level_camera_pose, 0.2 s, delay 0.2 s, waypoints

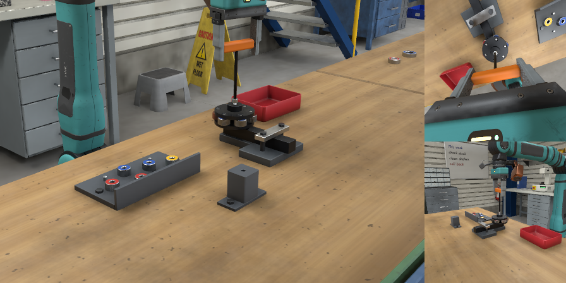R 55 285 1182, -1 100 0, -78 -1 -62, 83. Camera 483, 1 38 93, 100 -1 0
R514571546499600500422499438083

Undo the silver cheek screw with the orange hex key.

R514570546499600500417499444073
